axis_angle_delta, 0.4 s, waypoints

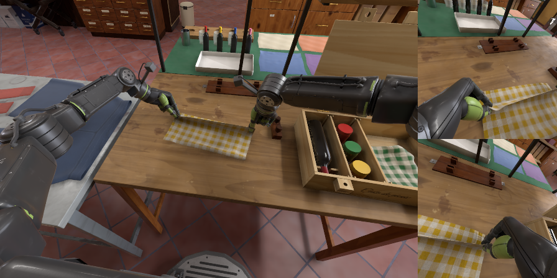R 574 -76 41, -18 24 -95, 88 -40 -27, 0, tips 11 44 124, 19 49 125, 6 45 63, -10 43 56, -22 42 51. L 613 211 38, -35 -64 -68, -93 13 35, 0, tips 9 -41 124, 17 -50 125, 6 -45 63, -10 -43 56, -22 -42 51. Base. Head 8 50. Camera 100 12 529, 63 9 -77, 14 -99 0

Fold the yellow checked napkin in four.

right position: 0.8 -0.3 -1.0; rotation: 0.19 0.98 0.04 0.7; thumb: 0.6 1.5 -0.7; index: 0.0 -1.6 -0.7; middle: 0.0 -0.1 0.1; ring: 0.0 0.0 0.0; little: 0.1 -0.1 0.1
left position: 0.8 -0.1 -0.7; rotation: 0.91 0.24 -0.34 1.2; gripper: 0.1; thumb: 0.7 -1.9 -0.6; index: 0.4 1.7 -0.7; middle: 0.0 0.0 0.0; ring: 0.0 0.0 0.0; little: 0.0 0.0 0.0
base: 0.0 0.0 0.0
head: 0.1 0.0
